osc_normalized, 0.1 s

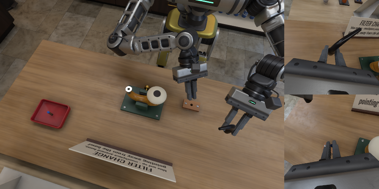R 465 43 103, 57 36 -74, 54 -84 0, 8. L 572 164 158, 71 -18 -68, -24 -97 0, 22. Camera 763 -70 679, -40 -11 -91, -27 96 1

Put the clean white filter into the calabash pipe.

[0.019, -0.110, 0.088, 0.001, 0.000, -0.059, 0.87, 0.000, 0.000, 0.000, 0.000, 0.000, 0.000, 0.99]
